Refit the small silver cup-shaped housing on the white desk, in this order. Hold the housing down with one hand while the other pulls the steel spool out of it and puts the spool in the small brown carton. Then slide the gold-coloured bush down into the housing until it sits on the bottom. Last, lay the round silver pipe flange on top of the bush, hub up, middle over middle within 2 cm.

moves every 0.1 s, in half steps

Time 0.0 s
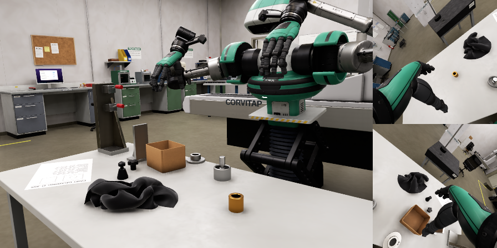C510 R485511517501600501431501428096t515488623i521606624m504606625r487607622l472604602e487502609 L560498451500600500570500571096t515512623i521394624m504394625r487393622l472396602e651486444

Lm500501500r500501500
R510510495t500506501i500494501m500494500r500494500l500496502 L496512504502500504500t500494501i500506501m500506500r500506500l500504502
R523524486498502498500t500511501i500489501m500488500r500488500l500491504 L491532511507502508500t500489501i500511501m500512500r500512500l500509504
R540546473494502494500t500511501i500488501m500488500r500488500 L483560519513502515500t500492501i500507501m500511500r500511500
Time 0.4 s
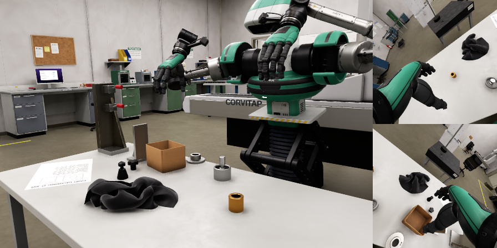C510 R488514515501600500430501429085t515497624i521596626m504597625r487597622l472598605e487503608 L558502452497600503571500571085t515504624i521403626m504403625r488403622l472402605e652487444

R553564462491504493500t500512500i500488500m500488500r500488500l500496502 L476584528518504521500t500494500i500505500m500505500r500505500l500504502
R565576457491504491500t500512500i500489500m500488500r500488500l501494503 L473600534520504525500t500495501r500502500
R569578455491504491500t500512500i500490500m500488500r500488500l501489503 L471606536520506529500t500488501i500507500m500502500
R571580454489504491500t500512500i500489500m500488500r500488500l500485502 L469606537522504528500t500498500i500499500m500501500
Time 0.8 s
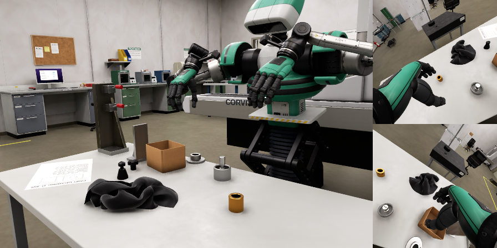C510 R501529506508600494428501430056t515511624i521582626m504582625r488582622l473587609e489511603 L552522460480596517573502568072t515494625i521409626m504407625r488406622l472404607e660495447

R571580452489504493500t500506500i500494500m500493500r500495500l500491500 L469608537522504528500t500494500i500502500m500503500
R571582452489504493500t500508499i500496499m500498499r500495500l500494500 L469608537522504528500t500506499i500498500m500499500l501501501e525534516
R569582455489504491500t500499500i500497500m500498500l500498500 L469610539522506528500m500499500e519536515
R569580457489504491500t500503500i500497500m500497500r500497500l500496500 L469610537522506528500m500499500l500501500e509542513
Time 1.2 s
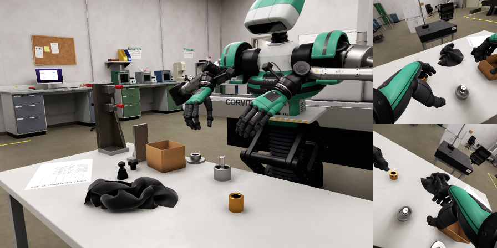C510 R515546497513598486426500433044t515517624i521576625m504577625r488576622l473579609e493522596 L545543468464587533575505566077t515499624i521407626m504407625r488406622l473406608e665502450

R565576457491504491500t501509499i500495500m500497500 L469612539522504528500e501554514
R555564462491504493500t502523495i500488498m500494499 L471610536520504529500
R540548473t500501500i500498500m500499500 L471606536520504527500
R525526486496502498500t499492502i500504501 L476588532518504523500
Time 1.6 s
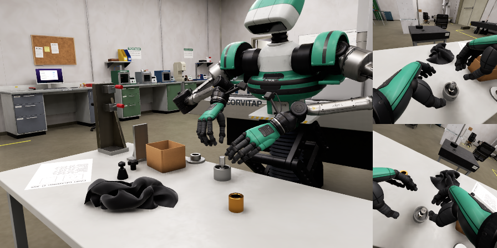C510 R526557490517597482425500434028t516528623i521569625m504572625r488575622l473576609e498530590 L539564476451573547575509565078t515500624i521407626m504407625r488406622l473409608e664514453

L482566525513502517500
R502502500i500503500 L489538515507500510500
Rt500498500 L496516504502500504500
L500502500
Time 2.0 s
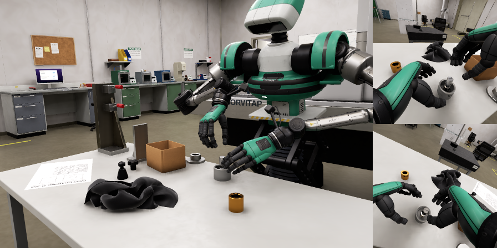C510 R526558489517597481424500435039t515520625i521574625m504574625r488575622l473576609e499532590 L537570479447568551575510565078t515500624i521407626m504407625r488406622l473409608e662522456

hold
R500498500 L500500500
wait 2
R500502500 L498502502
R504516496 L485510513
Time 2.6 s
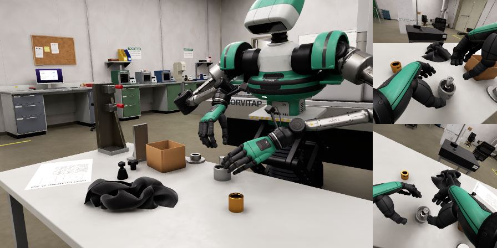C510 R526558489517597481424500435039t515520625i521574625m504574625r488575622l473576609e499532590 L537570479447568551575510565078t515500624i521407626m504407625r488406622l473409608e662522456

R507534491e504506500 L474522524
R509544489e506510498 L466530531
R507544489 L468534531
R507542491 L472532528
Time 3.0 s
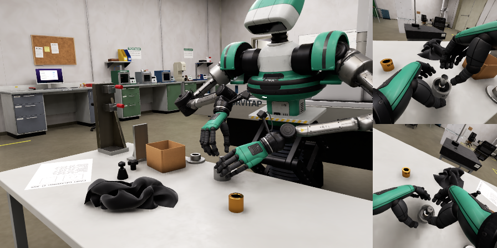C510 R528566487517597481424500434039t515520625i521574625m504574625r488575622l473576609e500534589 L531576484447568551575510565078t515500624i521407626m504407625r488406622l473409608e657530459

R506534494 L478528522
R504520498 L487516513
L494506506
R502500500
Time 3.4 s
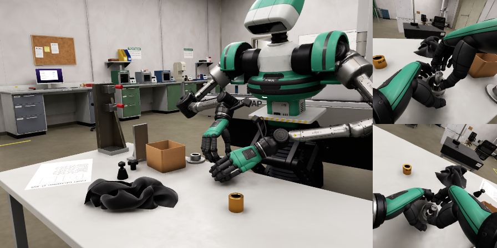C510 R528571486517597481424500434039t515520625i521574625m504574625r488575622l473576609e502535589 L528580487447568551575510565078t515500624i521407626m504407625r488406622l473409608e653534461

hold
hold
R500500500t500506500i500495500m500495500r500494500l500494500 Lt500494500i500504500m500506500r500506500l500506501
Rt500512500i500489500m500489500r500488500l500488500 Lt500488500i500510500m500511500r500511500l500512501
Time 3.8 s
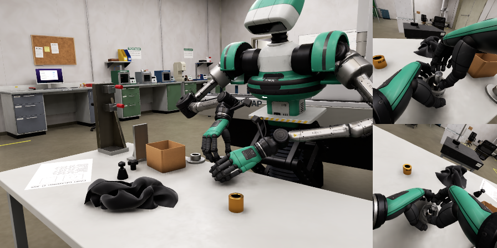C510 R529571486517597481424500435033t515523625i521571625m504571625r488571622l472572609e502535589 L528580487447568551575510565072t515496624i521409626m504410625r488410622l473414610e653534461

Rt500512500i500488500m500488500r500488500l500488500 Lt500488500i500511500m500512500r500512500l499510500
Rt500509500i500491500r500492500l500492500 Lt500488500i500510500m500512500r500512500l499506498
Rt501508498i500496499m500498500r500495500l500495500 Lt500501500i500505500m500505500r500505500l499500499
Rt502518493i499491497m500497498r500497500 Li500505500m500499500r500504500l500501500
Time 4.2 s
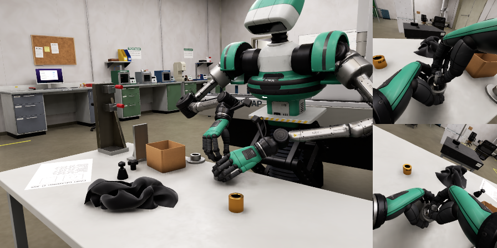C510 R529571486517597481424500435014t515533624i521562625m504562625r488560622l472561609e502535589 L528580487447568551575510565056t515491624i521420626m504419626r488422622l472422609e654534461

Rt503529487i499485494m500493496 Lt500493499i500503499m500502499
Rt503528487i499483493m500492496 Lt501478498i500508499m500505499r500502500
Rt503527488i499481493m501489496r500498500l500498500 Lt502466493i500514497m500509498
Ri499481492 Lt502465492i499517497m500511498
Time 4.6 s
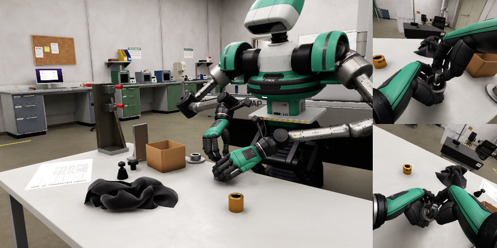C510 R529571486517597481424500435011t515536623i521562625m504562625r488558622l472559609e502535589 L528580487447568551575510565052t516486624i521420625m504418625r488424622l473423609e653534461

L500500500t502465491i499520496m501514497r500502500l500502500
Lt501468492i499520496m501516497r500506499l500504500
R500488500 L500502498t501471493i500518497m501515497
R500470500 Lt500474494i500516497
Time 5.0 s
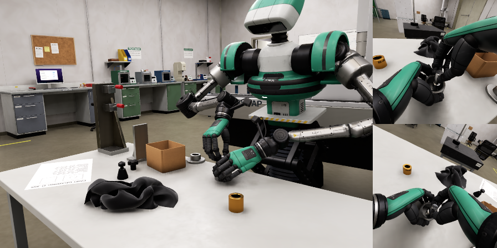C510 R529570486517597481424500435011t515536623i520562625m504562625r488557622l472559609e502535589 L527580487447568551575510565048t517485624i521423625m504420625r487425621l472426609e653534461

R500444500 L502502500t499476495i499513498m500512498
R498424502 Lt499479496i499511498m500510498r500503500
R485416511500506500500t503526489i500482494e479474492 Lt498481497i499510499
R458422529500518500500e477470510 Lt498483497
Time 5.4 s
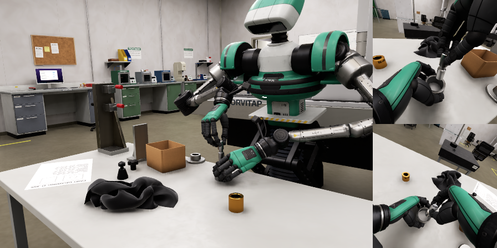C510 R526555488516597480423500437011t515536623i522562625m504562625r488557622l472559609e499532586 L528580487447568551575511565049t516486624i521423625m503420625r487425622l472427609e653534461

R431436545500528500500e476470532 Li500509499
R416450557500534498500t502524490i498483494m500490496e478472548 Lt498482497r501503499
R409458561500538500500t502522491i498485494e480472554 Lt498480497i499510499
R407460563500540500500t502521492e484470555 Lt498479496i499511498
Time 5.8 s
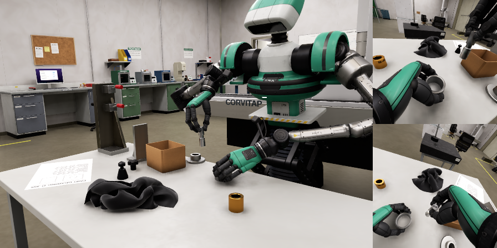C510 R509545499511596476410500457010t515536623i522561625m503562625r488557622l472559609e495526595 L528580487447568551575511565049t516486624i521423626m503420625r488425621l472427609e654534461

R407466561500540500500t502520492i498486494m501491496e488468557
R407478563500540500500t503520492i498487495e491470559
R409494561500538500500t503519492e496474556
R414510557502538500500t503520492e500480552
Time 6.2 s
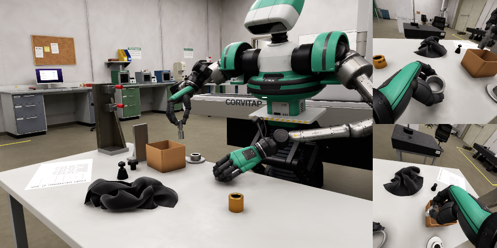C510 R491542511505596474402500483011t515535623i521561625m503562625r488557622l472559609e493520607 L528580487447568551575511565049t516486624i521423625m503420625r488425621l472427609e654534461

R429516546502532500500 Lt497478496m501511498
R450518534500524500500t502522491i499485494 Li500511498
R470514520500514502500 Lt497477496
R487508509500508502500
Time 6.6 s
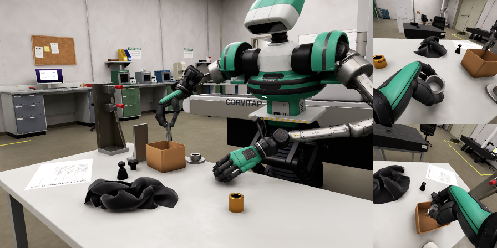C510 R481546517501596474400500498011t515536623i521561625m503562625r488557622l472559609e494518614 L528580487447568551575510565049t516486624i522423625m504420625r488425621l472427609e654534461

hold
hold
hold
Rm502490496
hold
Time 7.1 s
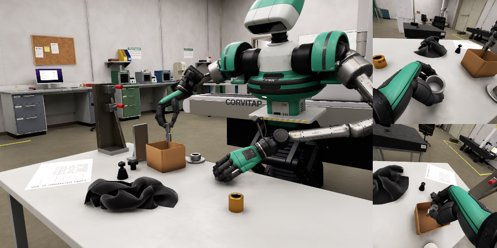C510 R481546518500596474400500499011t515536623i521561625m503562625r488557622l472559609e494518613 L528580487447568551575510565049t516486624i522423625m504420625r488425621l472427609e653534461

hold
R500520502
R498546502
R498572502502500500500
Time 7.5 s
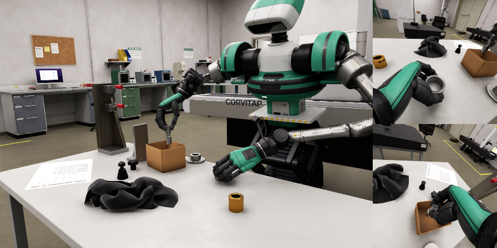C510 R481550518500596474400500499011t515535623i521561625m504562625r488557622l472559609e495519615 L528580487447568551575510565049t516486624i522423625m504420625r488425621l472427609e653534461

R498582500
R500582500
R500572500 Lt497478496m501510498
R500554500e506508506
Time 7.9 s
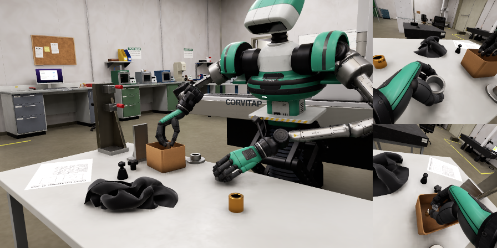C510 R481566518501597475400500498011t515535623i521561625m504562625r488557622l472559609e498523616 L528580487447568551575510565049t516486624i522423625m504420625r488425621l472427609e653534461

R500536500
R498516502
R502506502
hold
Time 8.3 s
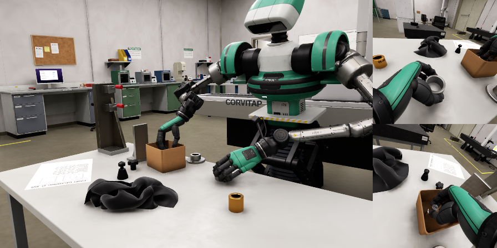C510 R481571518500597474400500498011t515535623i521561625m504562625r488557622l472559609e498524616 L528580487447568551575510565049t516486624i522424625m504420625r488425621l472427609e653534461

hold
hold
R500500500t501511496i499492497m500495497 Lt498489498i499505499m500505499r500501500
Rt500499500i500499500m500499500 L500504500t500499500i500500501m500501500r500501500
Ri500501500m500501500r500501500l500501500 Lt500501500i500499500m500499500r500499500l500499500
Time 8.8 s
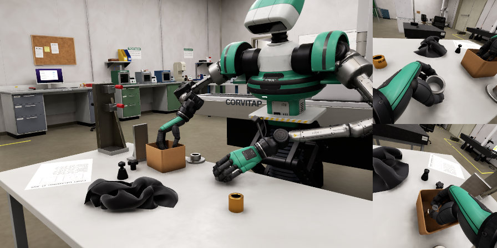C510 R481572518500597474400500498013t515534624i521561625m504562625r488557622l472559609e498524616 L528580487447568551575510565051t516487624i521423626m504420625r488425621l472427609e653534461

R500496500t500499500i500502500m500502500r500502500l500502500 Lt500501500i500499500m500498500r500498500l500498500
R500480500t500499500i500502500m500502500r500503500l500503500 Lt499501500i500498499m500498500r500497500l500497500
R500458500t500498500i500503500m500503500r500504500l500504500 L502498500t499502500i500497500m500497500r500497500l500496500
R504428502t500491500i500508500m500508500r500509500l499512500 L509484491t499508500i500491500m500492500r500488500l500487500
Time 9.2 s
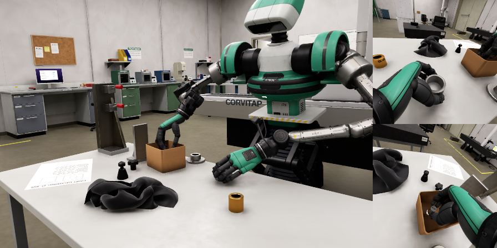C510 R481568518500597474400500498018t515532624i521564625m504565626r488560622l472562609e498523616 L528581487447568551575510565055t516489624i522420625m504417625r488422621l472423609e654534462

R506412506500496500500t500486500i500513500m500512500r500513500l499515500 L521466480t499509500i500489500m500492500r500487500l500486500
R513428509500484500500t500482501i500516500m500515500r500517500l499516501 L533446461t499506500m500495500l501491499e534444469
R517460513502472502500t500484501i500514500m500513500l500516500 L538438447498500500500i499497500l500496499e537428463
R517484515502464502500r500512500l501511499 L525446432491496489500l500497499
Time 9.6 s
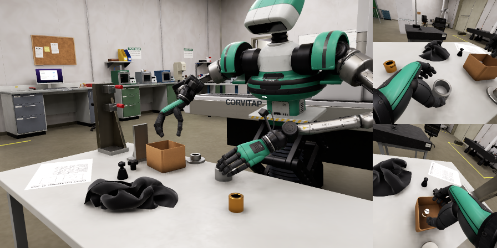C510 R483554519502597475401499489053t515513625i521581625m504582626r488578622l471583610e496517619 L533572480447568550575511565072t515497624i521410625m504410625r488409621l473411609e659525456

R517492515500462502500l502505499 L506466423482494477500
R519496515500460502500 L491478416478494470500
R519500517500460502500 L487486411475494468500
R521500516500460502500 L485488409475494468500
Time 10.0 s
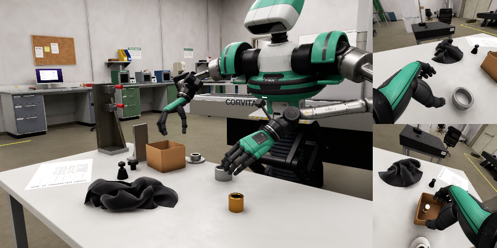C510 R487553522507597477407498462062t515508625i521585625m504585625r487585622l473588609e497508629 L534567463459583537574507567072t515497624i521410625m504410625r488409621l472408608e655515450

R521500518500462502500 L485490411475494468500
R523500518502462502500 L485492411475494468500
R521498516502460502500 L485492411474494470500e445478484
R521498516500460502500 L483492415476494470500
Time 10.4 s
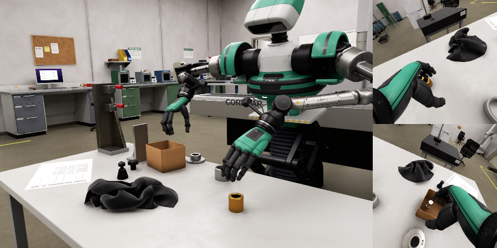C510 R492553526512597480421497438062t515508625i521585625m504585625r487585622l473588609e499496636 L531567444477595521572502569072t515497624i521410625m504410625r488409621l472408608e645511447

R521500516500460502500 L486492421476492472500
R521502518502460502500 L489494439482494477500
R521502516502460502500 L493496456487496485500
R521502516500462500500 L496498478
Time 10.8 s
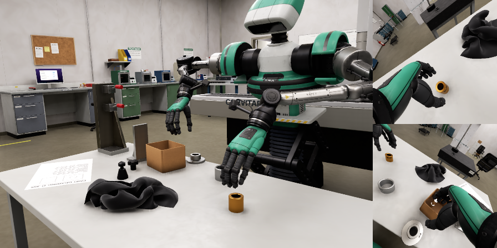C510 R496554530515598485442496419062t515508625i521585625m504585625r487585622l473588609e501486640 L529566430492599508570500572072t515497624i521410625m504410625r488409621l472408608e636508445

R521504514500462500500 L499498492496500498500
R519504515502460502500
R517504515502460502500
R515506513500460502500
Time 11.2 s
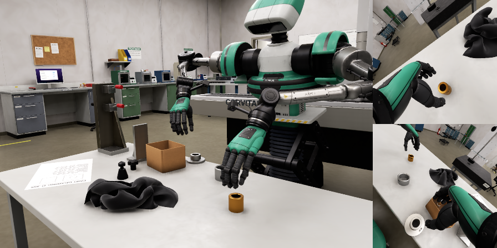C510 R500554533518598490466497406062t515508625i521585625m504585625r487585622l473588609e503481641 L529566429493600506570501572072t515497624i521410625m504410625r488409621l472408608e635508445

R515508511500460502500
R515510509500460504500
R515512509502460504500
R513512509502460502500
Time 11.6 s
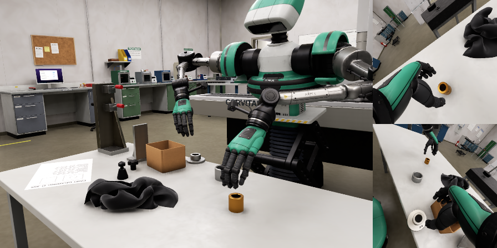C510 R503557535518598495493497400062t515508625i521585625m504585625r487585622l473588609e502482641 L529566429493600506570501572072t515497624i521410625m504410625r488409621l472408608e635508445

R513512509500460502500
R511514507500460502500
R510516505500460502500
R508518503502460502500
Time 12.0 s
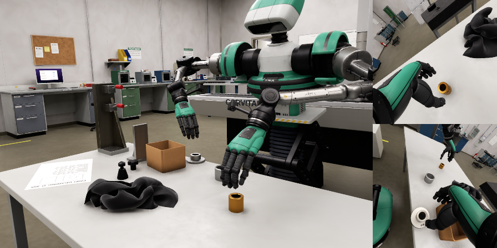C510 R505559537517599501521497402062t515508625i521585625m504585625r487585622l473588609e501489639 L529566429493600506570501572072t515497624i521410625m504410625r488409621l472408608e635508445

R506518504502460504500
R506520504500460504500
R504520504500460502500
R504522502502460502500
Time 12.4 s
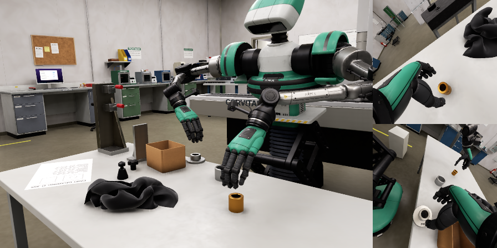C510 R507564537514599505547498412062t515508625i521585625m504585625r487585622l473588609e499499635 L529566429493600506570501572072t515497624i521410625m504410625r488409621l472408608e635508445

R504522502502462504500e492546473
R502522500502464504500e492538471
R500520500502470502500
R500514500500478502500
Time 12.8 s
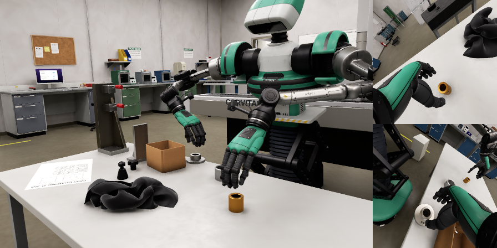C510 R507568538511599510568500426062t515508625i521585625m504585625r487585622l473588609e497507629 L529566429493600506570501572072t515497624i521410625m504410625r488409621l472408608e635508445

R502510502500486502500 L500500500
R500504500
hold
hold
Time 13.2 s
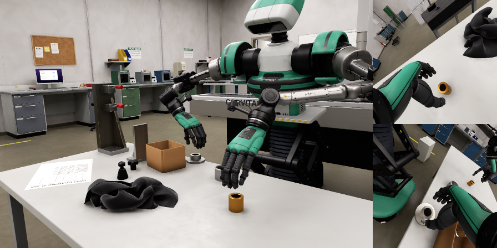C510 R507569538510599510572500431062t515508625i521585625m504585625r487585622l473588609e497509628 L529566429493600506570501572072t515497624i521410625m504410625r488409621l472408608e635508445

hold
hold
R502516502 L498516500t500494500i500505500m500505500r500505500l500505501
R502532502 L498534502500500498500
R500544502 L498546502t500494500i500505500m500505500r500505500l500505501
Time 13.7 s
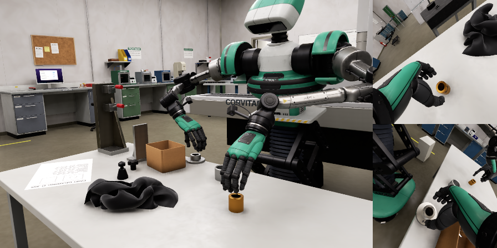C510 R507574538510599510572500431062t515508625i521585625m504585625r487585622l473588609e497510628 L529570429494600506570500572063t515492624i521414625m504414625r488414621l473413609e634509446

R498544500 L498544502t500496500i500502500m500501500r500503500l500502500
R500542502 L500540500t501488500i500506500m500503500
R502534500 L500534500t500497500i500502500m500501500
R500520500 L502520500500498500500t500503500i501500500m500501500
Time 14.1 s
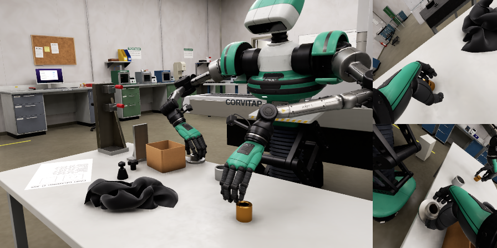C510 R507581538510599510572500431062t515508625i521585625m504585625r487585622l473588609e498514627 L528576429493600505570501572053t515485624i521418625m504416625r488417620l473414609e633512447

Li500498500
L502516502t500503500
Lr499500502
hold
